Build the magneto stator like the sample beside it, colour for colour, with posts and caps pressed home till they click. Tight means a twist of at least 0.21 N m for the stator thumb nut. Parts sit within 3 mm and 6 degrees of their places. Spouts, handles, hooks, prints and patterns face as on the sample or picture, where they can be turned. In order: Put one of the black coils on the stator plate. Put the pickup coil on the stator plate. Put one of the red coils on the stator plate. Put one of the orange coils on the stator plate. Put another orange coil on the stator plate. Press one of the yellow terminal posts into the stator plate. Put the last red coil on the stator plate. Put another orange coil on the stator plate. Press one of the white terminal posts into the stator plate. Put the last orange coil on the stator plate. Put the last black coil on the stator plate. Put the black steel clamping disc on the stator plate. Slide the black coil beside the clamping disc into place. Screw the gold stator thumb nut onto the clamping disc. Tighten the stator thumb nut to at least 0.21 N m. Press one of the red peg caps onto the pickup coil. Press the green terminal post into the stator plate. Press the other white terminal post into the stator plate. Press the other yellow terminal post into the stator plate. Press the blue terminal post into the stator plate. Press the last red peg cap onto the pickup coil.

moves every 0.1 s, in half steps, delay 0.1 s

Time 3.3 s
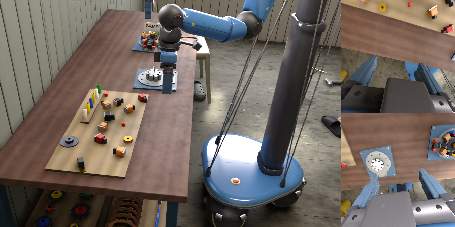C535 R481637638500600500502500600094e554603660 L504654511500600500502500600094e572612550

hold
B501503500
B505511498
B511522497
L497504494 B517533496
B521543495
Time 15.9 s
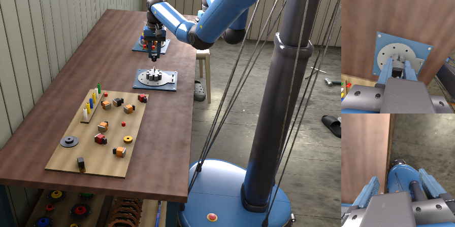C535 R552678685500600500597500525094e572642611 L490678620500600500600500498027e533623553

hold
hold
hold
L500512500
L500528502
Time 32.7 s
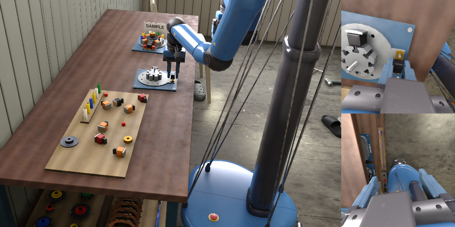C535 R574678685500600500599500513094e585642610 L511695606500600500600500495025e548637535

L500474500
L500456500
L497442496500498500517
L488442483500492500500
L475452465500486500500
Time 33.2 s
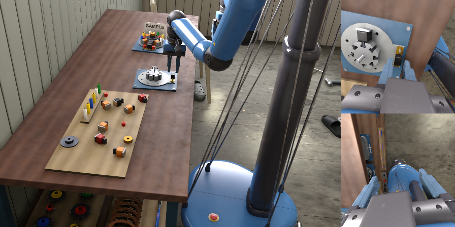C535 R574678685500600500599500513094e585642610 L510685605500600500600500497025e548637535

L456474439500476500500
L439494417500466500500
L431508404500460500500
L429516402498460500500
L431524404498460500500
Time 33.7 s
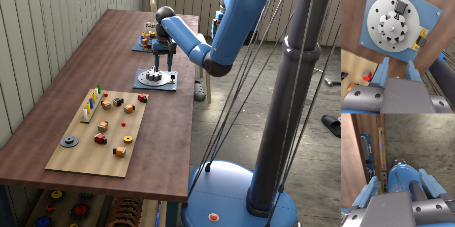C535 R574678685500600500599500513094e585642610 L496681585500600501597500525042e546639524

L433530408500462500500
L443532419500466500500
L453528434498472502500
L468520454498482502500
L480512474500490500500
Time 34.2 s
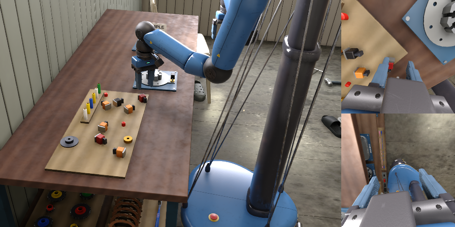C535 R574678685500600500599500513094e585642610 L480689563500600500584500554042e546640518

L491506489
L496502497498498500500
L500500500
hold
hold
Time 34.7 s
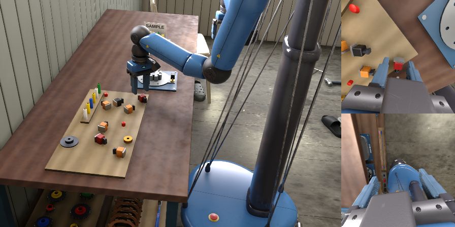C535 R574678685500600500599500513094e585642610 L478690561500600500582500557042e545640518

L502506502
L502516502
L502526502
L502530502
L500524500
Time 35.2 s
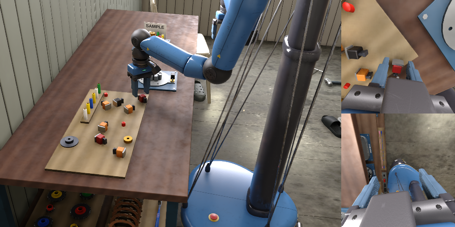C535 R574678685500600500599500513094e585642610 L479695562500600500582500557042e545640518

L500514500
L500506500
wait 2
L500500500500500500460
L500500500500500500460
L500498500500500502460
hold
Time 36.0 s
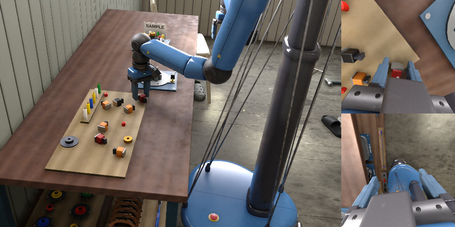C535 R574678685500600500599500513094e585642610 L479697562500600500582500557042e546640518

hold
L500500500500500500470
hold
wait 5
L500488500
L500474502
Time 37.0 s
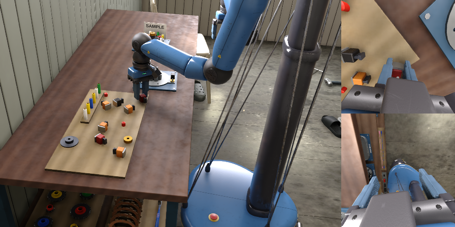C535 R574678685500600500599500513094e585642610 L479697562499600500582501557027e546640518

L498456516
L495444539500498500500
L491446572500494498500
L489452600500492498500
L493456616500492500500
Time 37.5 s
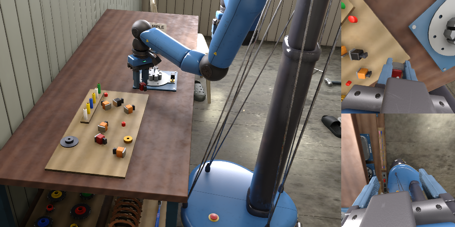C535 R574678685500600500599500513094e585642610 L477684573500600500581500559027e538637527

L498462619502492500500
L502474623502492500500
L508486620502492500500
L512496607502492500500
L512504589502494500500
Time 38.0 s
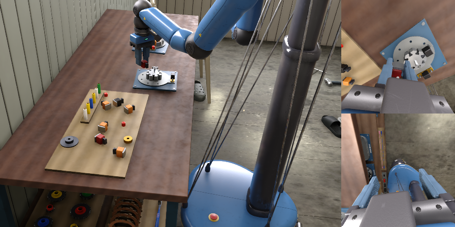C535 R574678685500600500599500513094e585642610 L478677606500600500576500565027e529626547

L508506561500496502500
L505502536
L502500516502498500500
hold
hold
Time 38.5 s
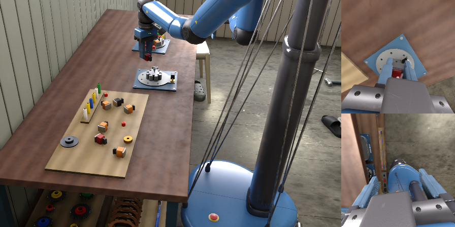C535 R574678685500600500599500513094e585642610 L479678618500600500574500568027e527621554

hold
L500512498
L500526498
L502538498
L500544500500498500500
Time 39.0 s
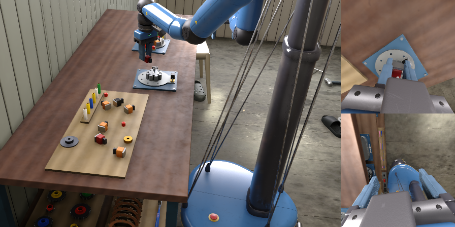C535 R574678685500600500599500513094e585642610 L479682618500600500574500568027e527621554

L500538500
L500524500
L500516500
L500512500
hold
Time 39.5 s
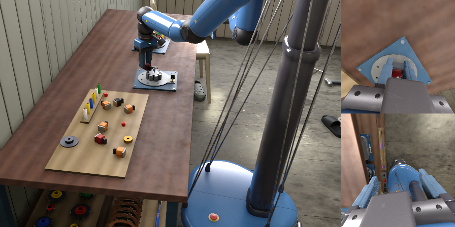C535 R574678685500600500599500513094e585642610 L479691618500600500573500568027e527620555

hold
hold
L500508500
L500518500
L500518500
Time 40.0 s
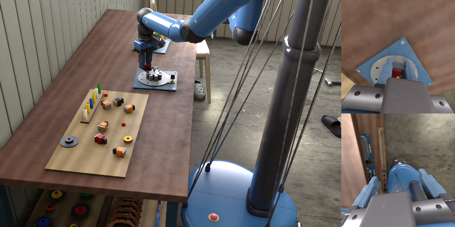C535 R574678685500600500599500513094e585642610 L479693618500600500573500568027e527620555

L500514500500500500510
L500508500500500500507
hold
hold
hold
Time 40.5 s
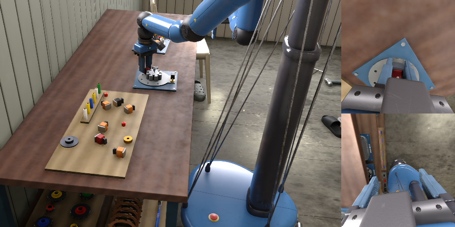C535 R574678685500600500599500513094e585642610 L479695618500600500573500568036e526619555

hold
hold
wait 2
L500486500
L500468500
L500446498
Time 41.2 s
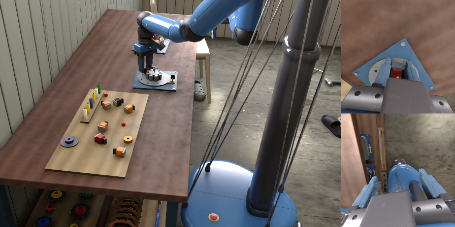C535 R574678685500600500599500513094e585642610 L479693618500600500573500568034e527620555

L501434492500500500508
L499444462500496500500
L496464426500490500500
L496484394500486500500
L495496370498486500500
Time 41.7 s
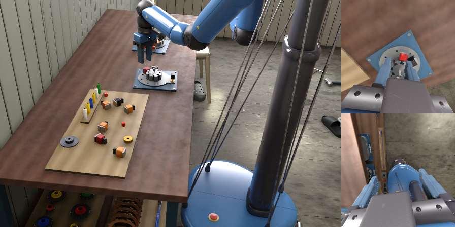C535 R574678685500600500599500513094e585642610 L479680607499600501569500572039e531629543

L494502360498484498500
L494504360500484498500
L496506361500484500500
L496508361498482500500
L494508360498482500500
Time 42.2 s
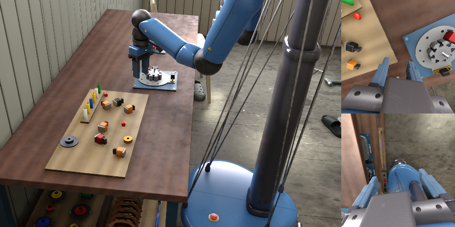C535 R574678685500600500599500513094e585642610 L477680570500600501558500581042e542639521

L494508360498484500500
L494510360498484500500
L494512362498484500500
L494514362498484500500
L494514362498484500500
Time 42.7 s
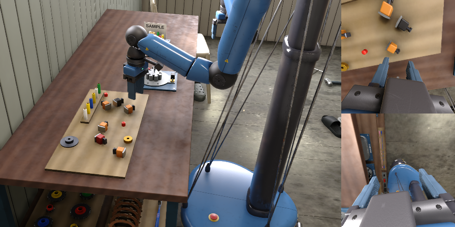C535 R574678685500600500599500513094e585642610 L475683532499600501545500589042e551642509

L494514360498484498500
L494514360498484500500
L494518362498484500500
L494520364498484500500
L494518374498484500500
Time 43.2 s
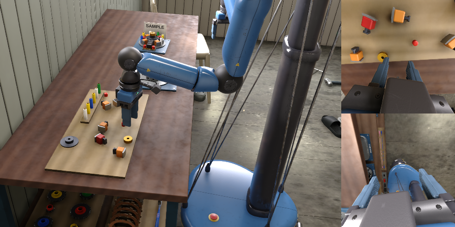C535 R574678685500600500599500513094e585642610 L474687494500600501531499595042e551642505

L496514392498486500500
L498510424498490500500
L498508454
L499504478498498500500
L499500492
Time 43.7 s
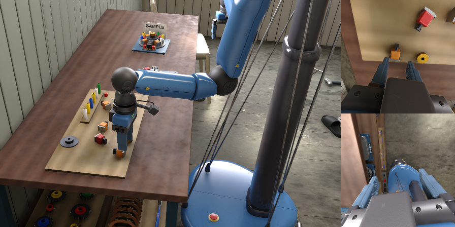C535 R574678685500600500599500513094e585642610 L473690473499600500522500598042e547641501

hold
hold
L498508498
L497516496
L497526496
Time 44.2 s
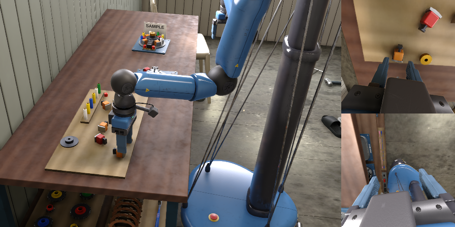C535 R574678685500600500599500513094e585642610 L472691472500600500522500598042e547641501

L500530498
L500524500
L500516500
L500508500
hold
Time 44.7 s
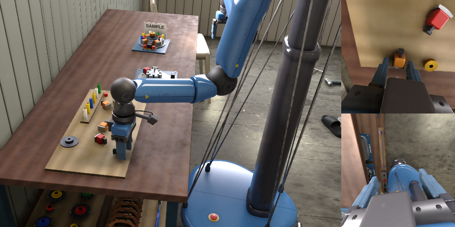C535 R574678685500600500599500513094e585642610 L472697472499600500521500598042e547641501

hold
L500498500500498500460
L500500500500498500460
L500500500500500500460
hold
hold
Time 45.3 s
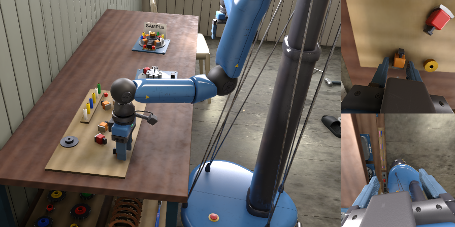C535 R574678685500600500599500513094e585642610 L472697472499600500521500598036e547641501

L500498500500500500472
hold
hold
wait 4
L500486500
L501472504
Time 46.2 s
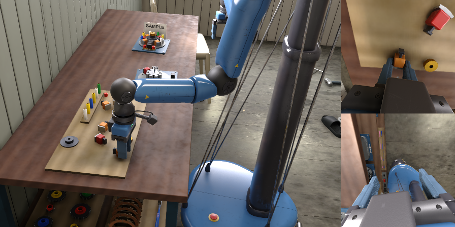C535 R574678685500600500599500513094e585642610 L472696472500600500521500598027e547641501

L505462526500496500500
L511458553500490500500
L517464586500484500500
L523474612502478500500
L526480624502476500500
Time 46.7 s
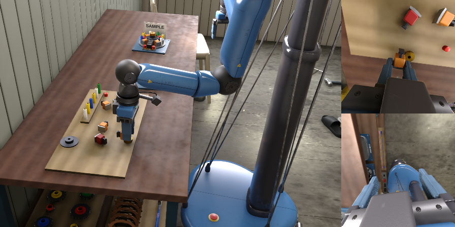C535 R574678685500600500599500513094e585642610 L476687490499600499509501600027e553642505

L525482626502476500500
L525484626502476500500
L525486626502476500500
L525486626502476500500
L525486628502476500500
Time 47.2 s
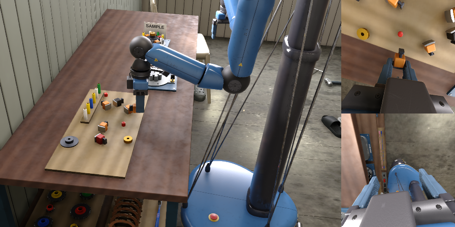C535 R574678685500600500599500513094e585642610 L483682524499600499487501599027e559642507

L525486630502476500500
L525488628502476500500
L525488628502476500500
L525490628502476500500
L525490630502474500500
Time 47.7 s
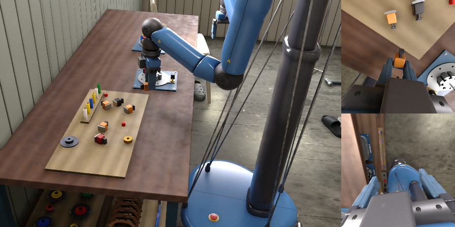C535 R574678685500600500599500513094e585642610 L490679559499600499465501594027e552642514

L523492630502474500500
L523492630502476500500
L525494630502476500500
L525496630502476500500
L523500626502476500500
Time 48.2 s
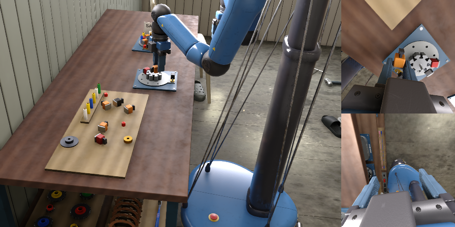C535 R574678685500600500599500513094e585642610 L496677591500600499446501584027e545638528

L521502614502478500500
L519504596502482500500
L511504567502488500500
L505502540502492500500
L502502518
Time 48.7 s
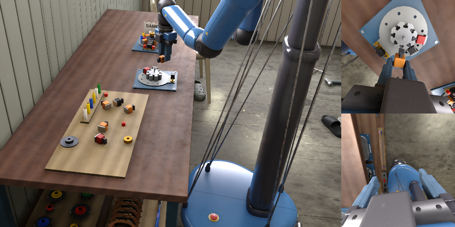C535 R574678685500600500599500513094e585642610 L501679616500600499432501574027e540630547

L501500506
hold
hold
L500510498
L500524498
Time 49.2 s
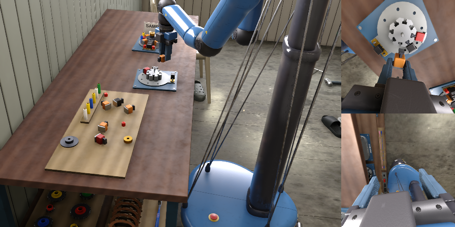C535 R574678685500600500599500513094e585642610 L501680617500600500432500573027e540629548

L500538498
L499546496
L500538498
L500524500
L500516500
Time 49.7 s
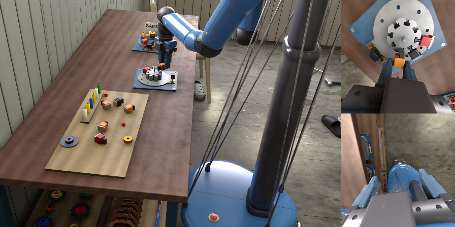C535 R574678685500600500599500513094e585642610 L501690617500600500432500573027e540630547

L500512500
hold
hold
hold
L500508500
L500518500
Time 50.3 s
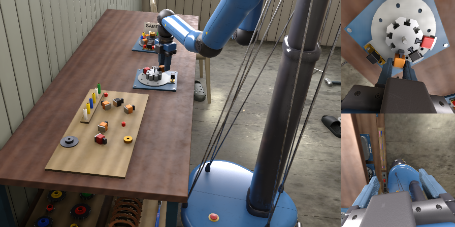C535 R574678685500600500599500513094e585642610 L501691617500600500432500573027e540630547

L500520500
L500514500500500500510
L500508500500500500507
hold
hold
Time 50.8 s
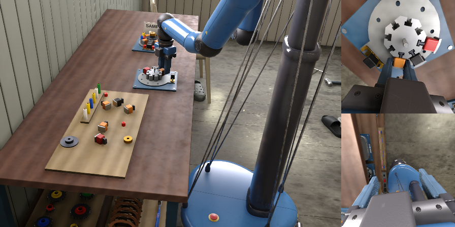C535 R574678685500600500599500513094e585642610 L501695617500600499432501573037e540630547

hold
hold
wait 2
L500486500
L500470500
L500452500
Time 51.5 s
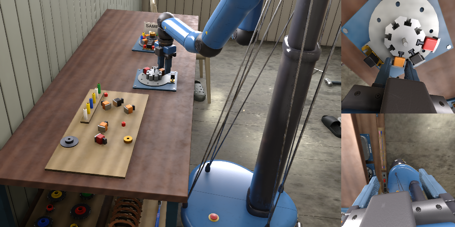C535 R574678685500600500599500513094e585642610 L501692617500600500432500573034e540630547

L499438494500500500508
L491442477
L480456452
L467476420500502500500
L456492395
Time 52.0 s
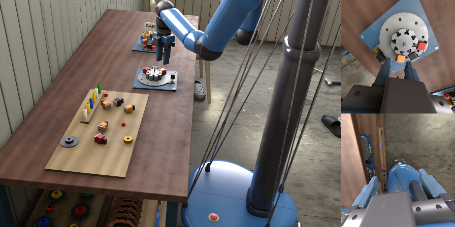C535 R574678685500600500599500513094e585642610 L497680607500600500432500574042e540633540

L452502383498502500500
L450504381498502500500
L450508381
L450514381500502500500
L450518381498504500500
